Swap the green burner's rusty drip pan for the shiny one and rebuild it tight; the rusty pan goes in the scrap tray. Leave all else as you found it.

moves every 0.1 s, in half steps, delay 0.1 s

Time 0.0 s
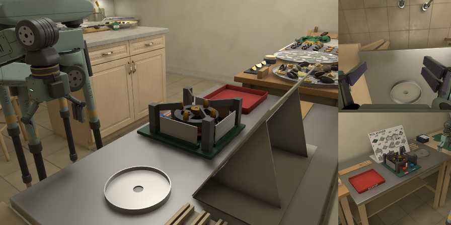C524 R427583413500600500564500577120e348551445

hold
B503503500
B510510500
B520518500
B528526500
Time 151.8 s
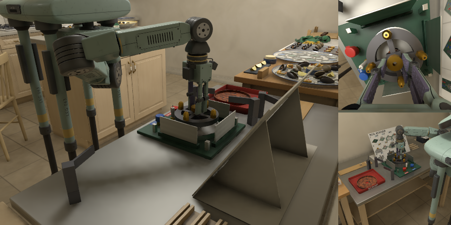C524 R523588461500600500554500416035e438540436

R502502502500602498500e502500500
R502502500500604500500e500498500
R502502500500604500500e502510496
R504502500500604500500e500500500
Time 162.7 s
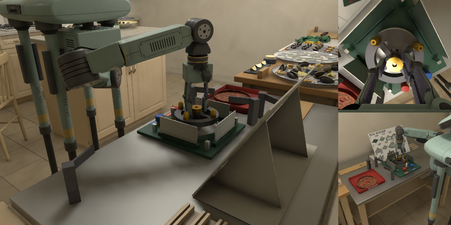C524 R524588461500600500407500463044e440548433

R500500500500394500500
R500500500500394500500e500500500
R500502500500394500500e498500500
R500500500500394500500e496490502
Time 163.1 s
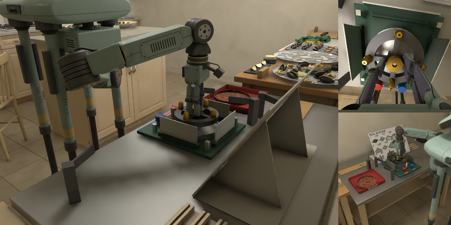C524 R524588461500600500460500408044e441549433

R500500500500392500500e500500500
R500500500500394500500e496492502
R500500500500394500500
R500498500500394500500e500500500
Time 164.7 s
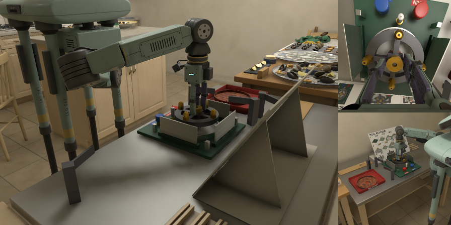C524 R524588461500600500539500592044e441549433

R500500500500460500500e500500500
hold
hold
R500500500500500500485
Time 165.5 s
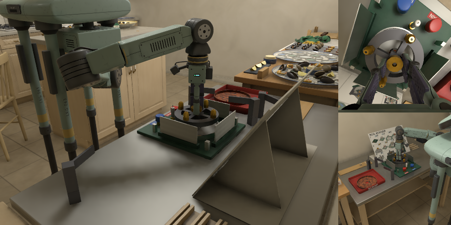C524 R524588461500600500512500599035e441549433

hold
R500500500500500500492
hold
hold
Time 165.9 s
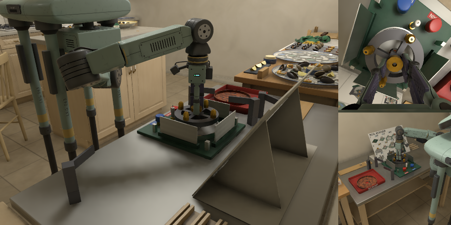C524 R524588461500600500512500599035e441549433

hold
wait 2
R500500500500544500500
R500500500500588500500
R500500500500604500500
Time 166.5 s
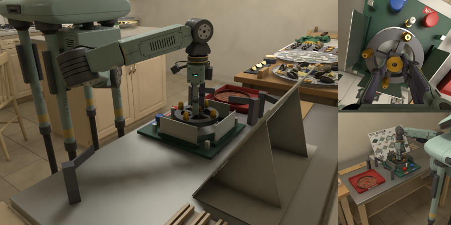C524 R524588461500600500534500594034e440547434

R500500500500606500500
R500500500500606500500e495478509
R500500500500606500500
R500500500500606500500e500498502
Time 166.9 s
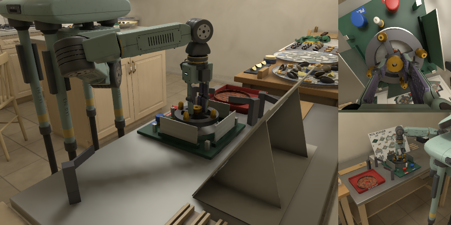C524 R524589461500600500590500543034e438541436

R500500500500606500500e502506498
R500500500500604500500e504510496
R500500500500606500500e500498500
R500500500500608500500e502500500
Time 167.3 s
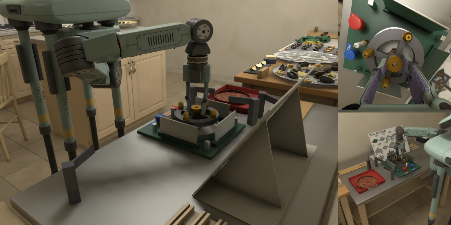C524 R524589461500600500594500466034e438541436

R500500500500606500500e500496502
R502500500500606500500e500502500
R502500500500606500500e500496502
R502500500500604500500e500500500
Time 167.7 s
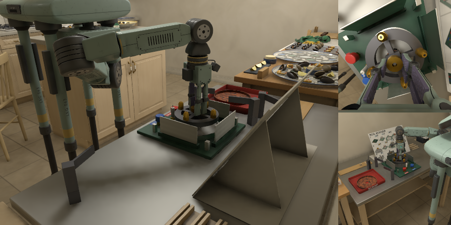C524 R524589461500600500551500414034e438540436

R502500500500608500500e502504498
R502500500500606500500e500504498
R502500500500604500500e500502498
R502500500500604500500e500498500
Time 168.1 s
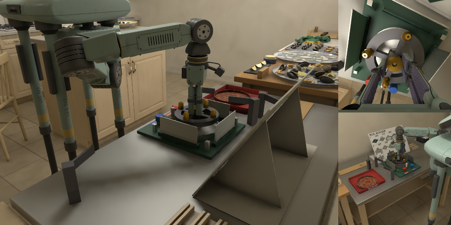C524 R524589461500600500466500406034e438540436

R502500500500606500500e500500500
R502500498500606500500e498496502
R502500498500608500500e500500500
R502500498500606500500e500498500
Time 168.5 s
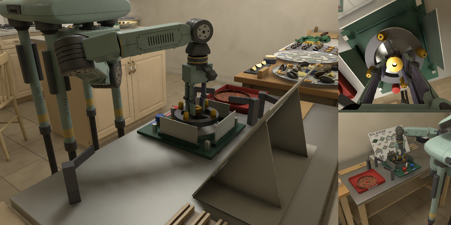C524 R524589461500600500409500458034e438540436

R502500498500606500500e502508496
R500500498500608500500e500498502
R500500498500606500500e500494504
R500500498500608500500e498492504
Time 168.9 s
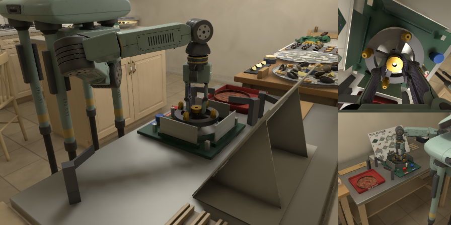C524 R524589461500600500406500535034e438540436

R500500498500598500500
R500500498500560500500
R500500498498522500500
hold
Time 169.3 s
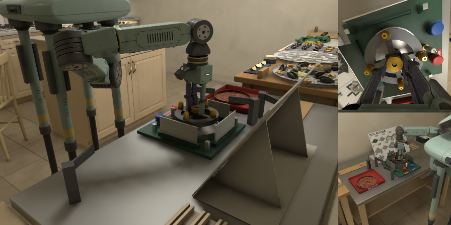C524 R524589461500600500440500580034e437537438

hold
R500500498500498500510
R500500498500498500509
R500500500498500500500
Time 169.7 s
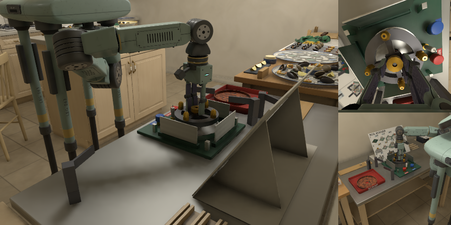C524 R524589461500600501440500580039e437536438

hold
R500500500500492500500e504508496
R500500500500454500500e507526487
R500500500500414500500
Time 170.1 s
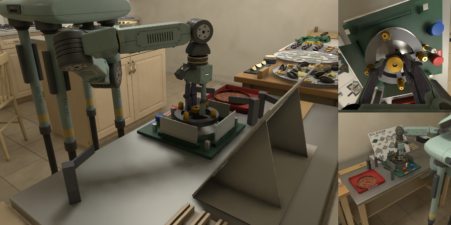C524 R524589461500600500435500576044e437537438

R500500502500394500500
R500500500500392500500
R500500500500390500500e517546484
R500500500500392500500e509528491
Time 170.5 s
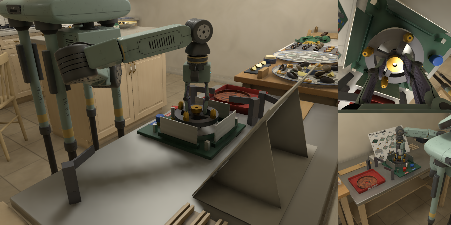C524 R524589461500600500401500510044e439545434

R500500500500388500500e504510498
R500500500498390500500e500496502
R500500500500392500500e500498500
R500500500500392500500e498496500
